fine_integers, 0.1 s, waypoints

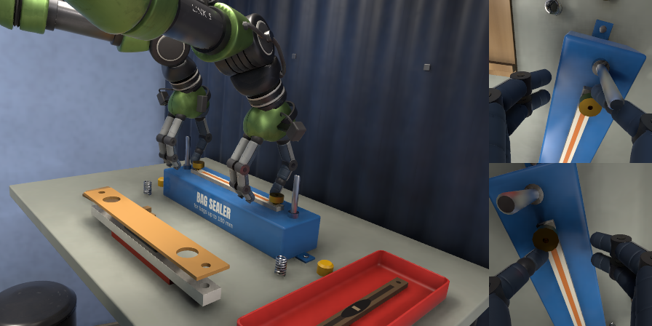R 549 -98 90, -7 1 -100, -99 15 7, 42, tips 0 -31 146, 12 28 146, -12 28 146. L 545 121 90, -8 -1 -100, 99 13 -8, 40, tips 0 30 145, 12 -27 146, -12 -28 146. Base. Camera 83 -554 313, 66 71 -26, 74 -67 7
54941,-9804,9021,20168,-23447,-768,4234,0,-3128,14569,1152,2799,14630,-1151,2833,14619,54503,12106,9011,-20314,-23272,857,4034,0,2994,14492,1152,-2716,14620,-1152,-2785,14626,0,0,0

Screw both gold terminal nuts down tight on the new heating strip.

54240,-11936,9013,19518,-24052,-802,4040,0,-2949,14547,1152,2909,14665,-1151,2839,14627,54516,9912,9019,-20559,-23130,788,4104,0,2926,14481,1151,-2731,14613,-1152,-2833,14618,12,42,22
